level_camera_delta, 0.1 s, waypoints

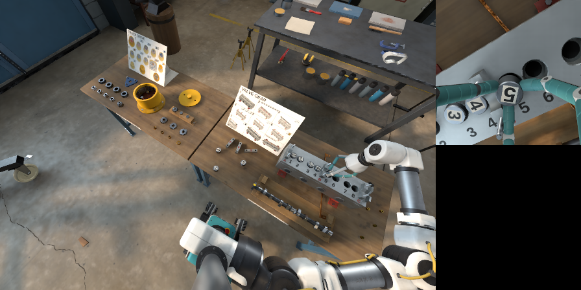R 594 843 253, -5 100 3, -6 3 -100, 28, tips 0 -20 198, 19 12 199, -16 10 199. Base. Camera 1011, -1 90 44, 100 1 0

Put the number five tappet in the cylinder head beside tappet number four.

R500511500499500500485t500523492i465479484m534481484 B500500500
